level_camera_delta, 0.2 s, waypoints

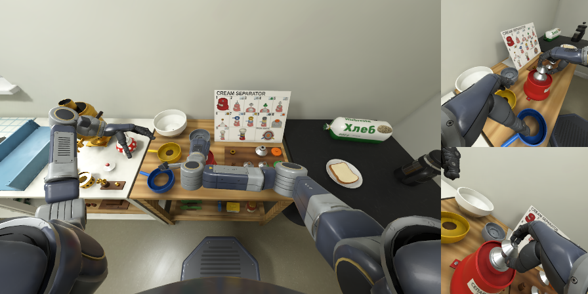R -96 533 388, 0 91 41, 1 -41 91, 37, tips 15 21 124, 24 73 125, 6 73 125, -10 41 61, -22 41 55. L -329 483 379, 48 82 -31, -55 0 -83, 96, tips 15 12 123, 21 -106 124, 4 -106 125, -13 -107 122, -28 -104 102. Base. Head 0 52. Camera 712, 0 79 61, 100 0 0

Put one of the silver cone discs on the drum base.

R500508500500500500485t500504500i500498500m500499499r500500501l500500500 L500500500t500500500i500500500m500500500 B500500500 E501500
